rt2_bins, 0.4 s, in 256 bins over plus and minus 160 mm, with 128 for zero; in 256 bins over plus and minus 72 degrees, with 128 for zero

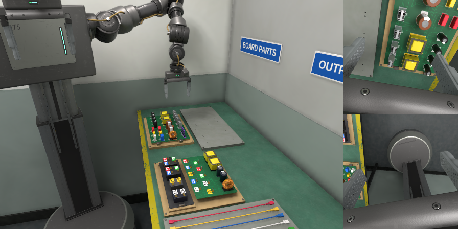R 456 7 486, 0 0 -100, 0 -100 0, 110. L 189 539 189, 0 1 -100, -32 -95 -1, 100. Base. Camera 1093 0 564, -79 44 -42, 50 87 -3

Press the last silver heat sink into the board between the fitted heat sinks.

0 128 128 128 128 128 128 0 176 108 139 128 128 128 0 128 128 128
